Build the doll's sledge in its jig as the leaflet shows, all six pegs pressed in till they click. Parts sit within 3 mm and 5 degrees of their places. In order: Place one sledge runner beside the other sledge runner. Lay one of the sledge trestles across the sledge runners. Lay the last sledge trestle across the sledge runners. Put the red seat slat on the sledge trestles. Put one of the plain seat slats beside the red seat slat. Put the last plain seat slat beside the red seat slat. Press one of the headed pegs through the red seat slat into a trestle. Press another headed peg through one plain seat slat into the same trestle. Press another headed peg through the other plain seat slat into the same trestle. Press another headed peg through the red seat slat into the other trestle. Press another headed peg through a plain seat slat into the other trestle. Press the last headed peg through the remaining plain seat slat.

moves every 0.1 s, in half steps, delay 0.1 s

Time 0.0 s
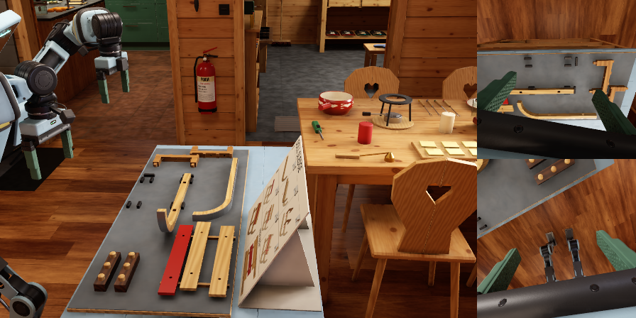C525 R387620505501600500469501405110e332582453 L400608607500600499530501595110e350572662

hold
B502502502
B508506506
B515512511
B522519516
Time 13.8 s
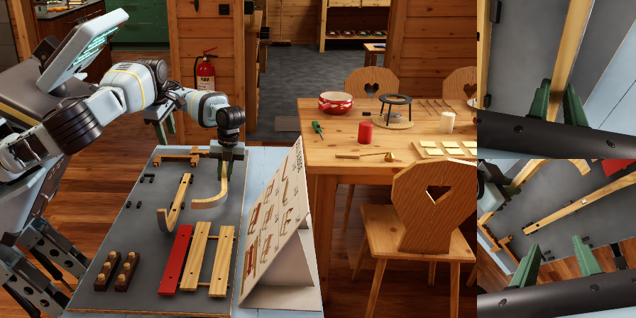C525 R444631570517594531459535416046e407589482 L479674597482598497598518510020e434621654

R463544509538550477500 L412458486495470537500e497494530
R466542507534546475500 L412456484493470537500e497500534
R479538510528540477500e496528478 L412456482491468537500e494506543
R495536512522534480500 L412456480489468535500e494510549
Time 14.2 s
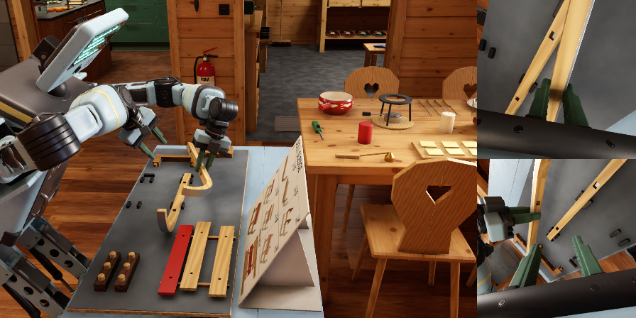C525 R437640572545579543444562445046e402592473 L460665593460590485585543530020e433621661

R511532513517526482500 L418460481487472533500e492514551
R517524515511516487500 L426460482485474529500e490516551
R513514511505508493500 L434466486486476525500e490516547
L445470487488480523500e490514541
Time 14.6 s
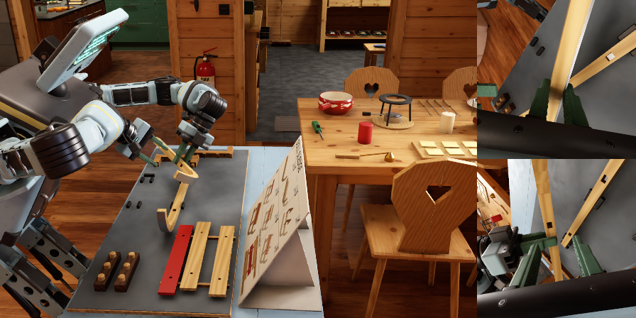C525 R439646575557570542444571459046e406596476 L444657589447578467567562540020e431624672

L455476488490484519500
L465480489491488513500
L480488496495494507500
L494496499498498504500
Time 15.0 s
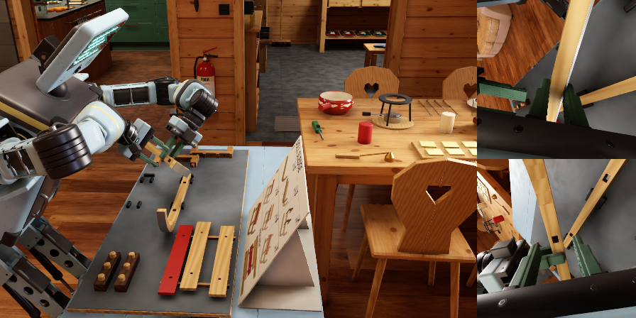C525 R439646575558570542444571459046e406597476 L437653587443571458557571541020e430626677

hold
hold
R513510507500500502500
R525520514500498504500
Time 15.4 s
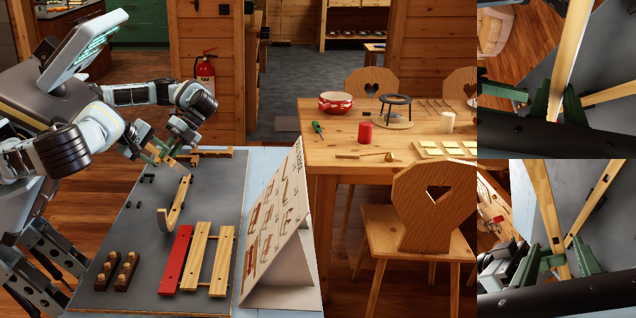C525 R440646576557570542443571459046e407597476 L437653587442570458556571542020e430626677

R527526516
R523526516
R517522513
R513518511
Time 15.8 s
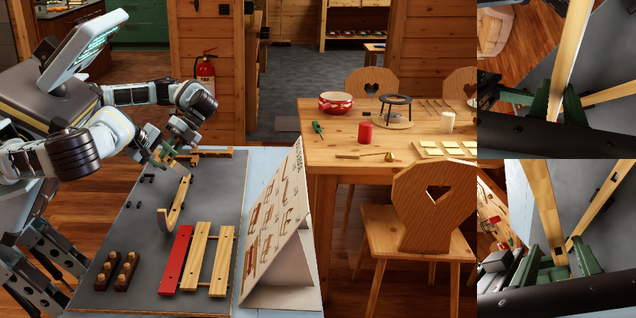C525 R446652579556571543443570458046e411601480 L437653587442570458556571542020e430626677

R507510505
hold
R500500500
hold
R500500500500500500460
R500500500500500500460
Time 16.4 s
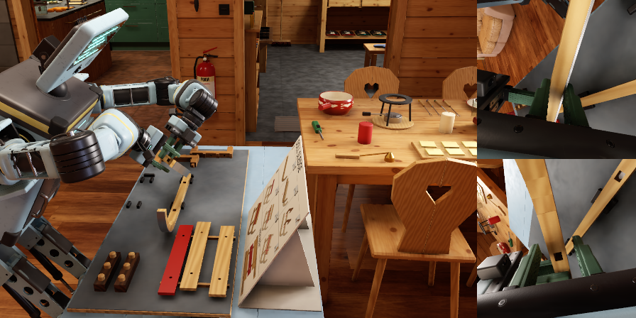C525 R446653580556571543443571458045e412602480 L437653587442570458556571542020e430626677

R500500500500500500460
R500500500500500500469
hold
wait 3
L500500500500500500525
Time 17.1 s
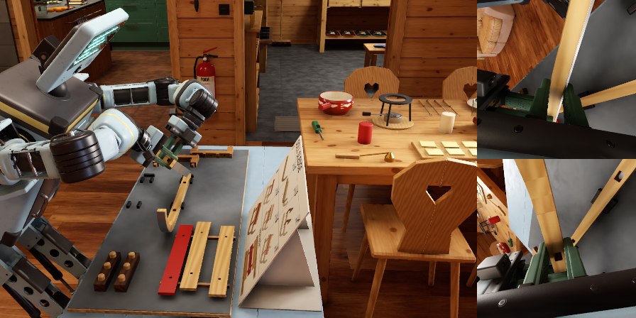C525 R446653580556571543443570458021e412602480 L437653587442570458556571542020e430626677

hold
hold
hold
hold
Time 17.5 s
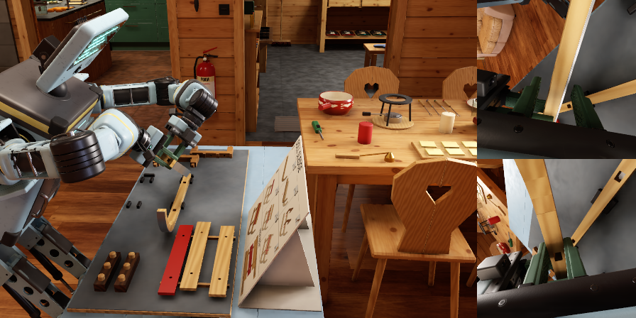C525 R446653580556571543443570458021e412602480 L437653587442570458556571542045e430626677

hold
R491506493497506506500 L507490505
R474518482491516515500 L520474516500498498500
R460530473486524521500 L538472539503492494500
R447540467484530527500e508480523 L554486565511480487500
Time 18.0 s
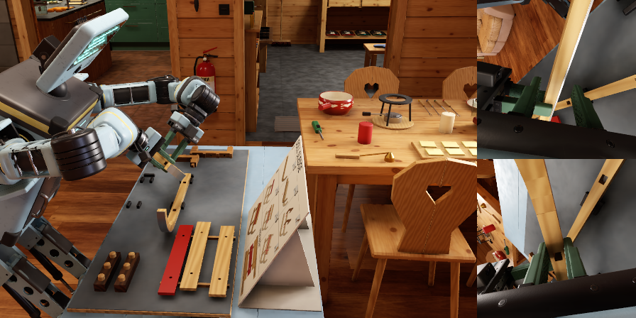C525 R442657576553578533432562461021e413600483 L441649591445572457557570544045e429623679

R440544461483532534500 L560506589518470480500
R438542461485534535500 L559524605522466478500e463476578
R437542463487534537500 L558536609524466480500e460484574
R437542463489534537500 L558538611524468480500e461488564
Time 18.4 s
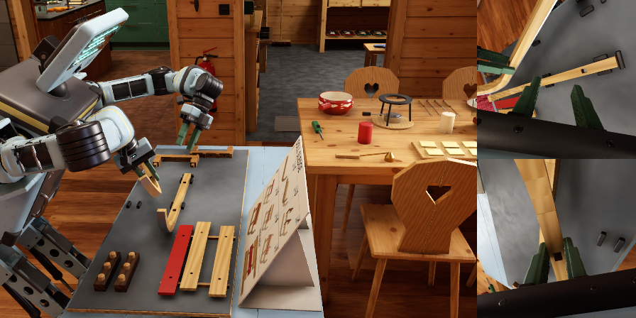C525 R429667568536592512411538475021e414599487 L454653613467585458552553567045e422619694

R439540465493532537500 L556538613526468482500e465492553
R443538469495530535500 L556534613527466484500e468494545
R450540474497528532500 L556540615529466485500e469496539
R462538481498524528500 L556538615529466487500e476492528
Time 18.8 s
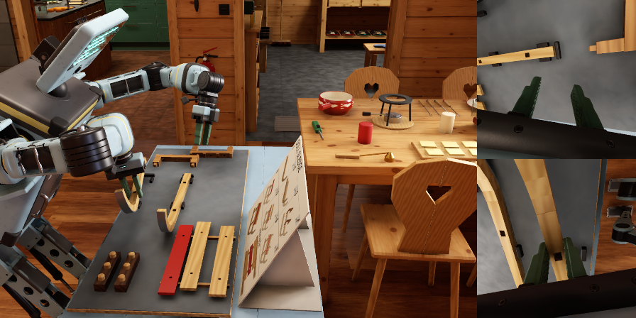C525 R416676561513599501401513496021e415603486 L466661638487595471538532587045e414618704

R477536490500518522500 L552534612529466489500
R488536495501512516500 L548532606529468491500
R496526498501508508500 L542532595528472494500
L535534577524476496500
